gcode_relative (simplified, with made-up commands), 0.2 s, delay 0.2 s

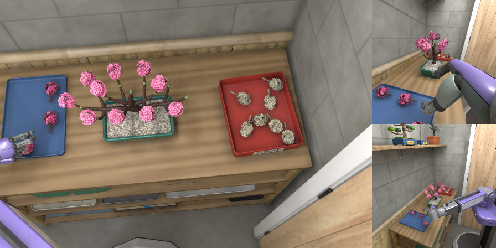R 619 108 915, 48 -43 -76, -35 -89 28, 70, tips 15 5 122, 23 90 123, 6 90 123, -9 31 79, -18 32 70. Base. Camera 9 -212 2053, 36 -15 -92, -39 -92 0

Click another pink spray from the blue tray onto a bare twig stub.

G91 G1 X3.4 Y9.1 Z-31.4 A-0.7 B-1.7 C1.3 S69.7
